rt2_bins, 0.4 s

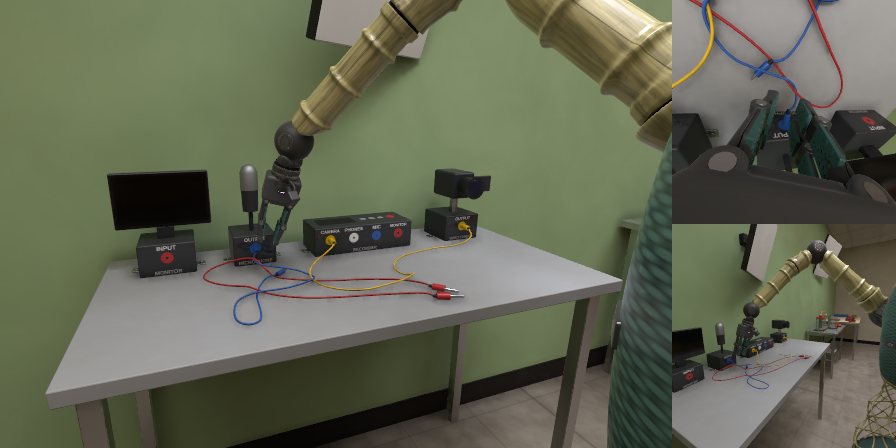R 891 -196 103, 31 8 -95, 63 72 27, 26. Base. Camera 210 443 372, 58 -77 -26, -80 -60 0

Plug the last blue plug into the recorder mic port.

0 90 127 131 143 131 58 196 128 128 128
